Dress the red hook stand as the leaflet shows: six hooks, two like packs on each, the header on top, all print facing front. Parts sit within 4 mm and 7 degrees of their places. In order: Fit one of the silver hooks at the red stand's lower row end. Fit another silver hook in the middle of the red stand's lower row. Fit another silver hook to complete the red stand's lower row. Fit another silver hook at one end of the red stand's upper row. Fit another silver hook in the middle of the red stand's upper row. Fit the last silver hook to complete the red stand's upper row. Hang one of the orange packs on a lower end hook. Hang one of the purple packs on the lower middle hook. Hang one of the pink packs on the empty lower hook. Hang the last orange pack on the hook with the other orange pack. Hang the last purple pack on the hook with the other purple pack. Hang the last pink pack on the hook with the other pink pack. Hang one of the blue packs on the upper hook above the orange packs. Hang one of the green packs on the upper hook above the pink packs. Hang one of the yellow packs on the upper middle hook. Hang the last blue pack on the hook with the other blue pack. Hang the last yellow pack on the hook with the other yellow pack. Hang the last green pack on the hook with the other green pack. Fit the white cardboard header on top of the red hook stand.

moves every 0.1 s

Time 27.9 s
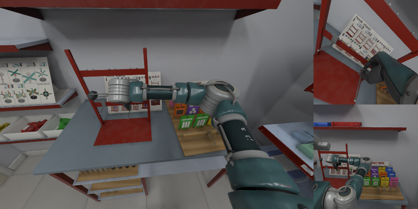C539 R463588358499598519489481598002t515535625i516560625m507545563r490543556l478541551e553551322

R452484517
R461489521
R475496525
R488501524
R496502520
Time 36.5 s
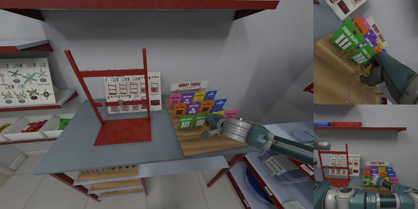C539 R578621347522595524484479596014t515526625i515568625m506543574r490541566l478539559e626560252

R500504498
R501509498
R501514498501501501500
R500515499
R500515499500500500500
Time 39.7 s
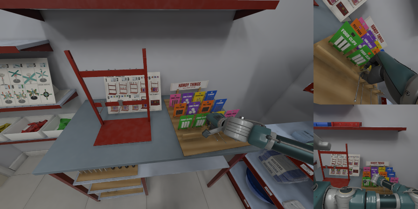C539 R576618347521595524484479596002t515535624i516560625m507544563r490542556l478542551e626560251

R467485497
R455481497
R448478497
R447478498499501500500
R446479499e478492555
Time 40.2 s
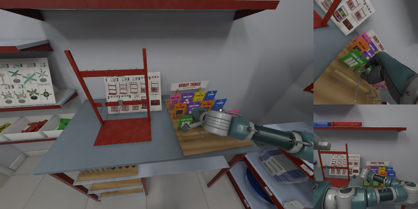C539 R553608346521595524485479597002t515535624i516560625m507545562r490542556l478542551e622562269

R445480501499502500500
R446480504499502499500
R446482506498502499500e460489554
R446482509498502499500e454486551
R446483511e451487545
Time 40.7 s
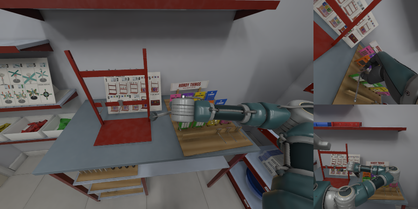C539 R525599349523595520488482598002t515535624i516560625m507545562r490542556l478542551e602556299

R446484512499502500500e451490539
R446484513499502500500e448491534
R446485514499502500500e447490529
R446485515499501500500
R447485515499501500500
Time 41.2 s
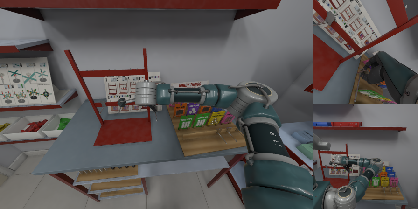C539 R497591357524595517491484598002t515535624i516560625m507545562r490542556l478542551e575550316

R448486517t502512496r499501499
R449487520
R453489524e452493507
R466494527e463496504
R480499528e477500502
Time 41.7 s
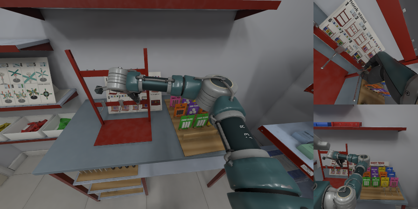C539 R475586369525595516492485599002t516535624i516560625m507545562r490543555l478542551e550547322

R492503524
R497503518
R499501509
R500500502501500500500
hold
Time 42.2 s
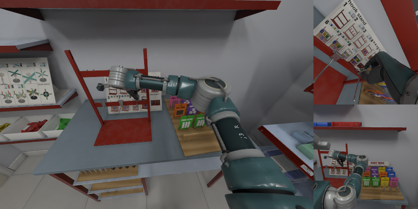C539 R474587376524595517492485598002t516535624i516560625m507545562r490543555l478542551e546548322

R500500499
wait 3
R499500499
R500501501499498499500
R500503502499498498500
R500504502
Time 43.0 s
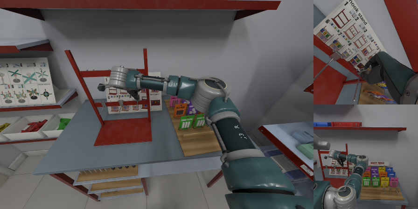C539 R474588377525595517490485598002t516535624i516560625m507545562r490543555l478542551e546548322

R499504501
R499504501
R499504500
R499505499
R500505499
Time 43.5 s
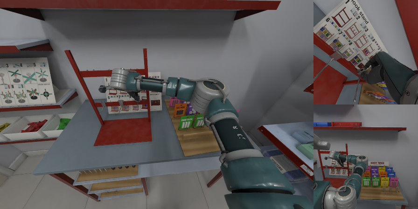C539 R474590377526595517490485598002t516535624i516559625m507545562r490543555l478542551e546550322

R500505499
R499505499
R499505498
R499505498
R499506499
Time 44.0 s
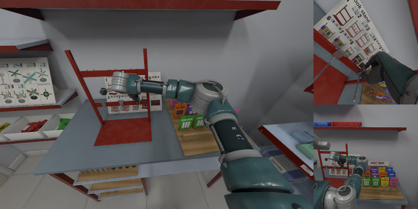C539 R474593377526595517490485598002t516535624i516559625m507545562r490543555l478542551e546551322

R499506499
R499505499
R499503499
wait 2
Rt501506498i501495498
Rt500499500i500499500
Ri500501500
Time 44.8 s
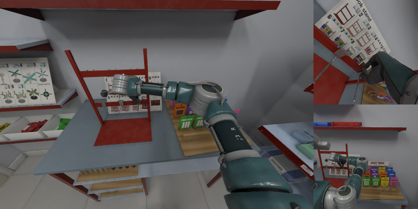C539 R474596378526595517490485598004t516533624i516560625m507545562r490543555l478542551e546553322

Rt500499500i500502500
Rt500498500i500502500
Rt500497500i499503500
Rt500494500i499505500m500499504r500498504l501498502
R499500498r500499503l500499502
Ri500503500m500499508r500498507l500499504
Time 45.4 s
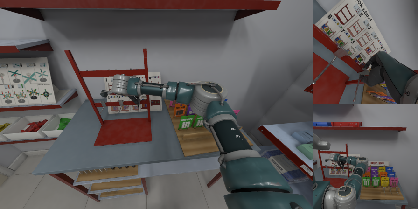C539 R474596377526595517490485598013t516527625i515566625m507544566r490542558l478541553e546553322

Rm500500505r500499504l500499503
R500495499i500501500l501498505
R500488499m500500502r500500502
R500482494m500500502l501499503e500489499
R500481484r500500502e505487498
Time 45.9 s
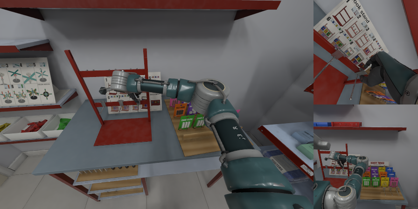C539 R474591376526595517490485598014t516526624i515568625m507543571r490540564l479539558e546550322

R508485473m499500502r500500502l500500501
R521493464m499500502r500500502l500500501
R537500464500500500500m500500502
R547504472500499501500
R553507481500499502500e559505486
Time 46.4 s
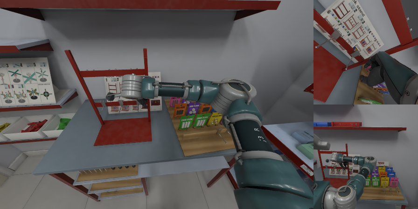C539 R491589361524595518489484598014t516526624i515568625m507543574r490540566l478539560e563549320

R556509486499499503500
R556509488499499504500
R555509489500498504500
R555509490500498505500e560510462
R556509490500498505500
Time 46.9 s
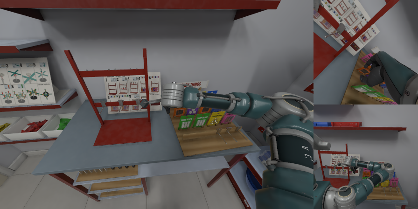C539 R520594356515597519488483598014t516526624i515568625m507543574r490540566l478539560e594554305

R556510490500498506500
R556510491501498506500
R556509492501498506500
R556509492501498506500
R556511492500498505500
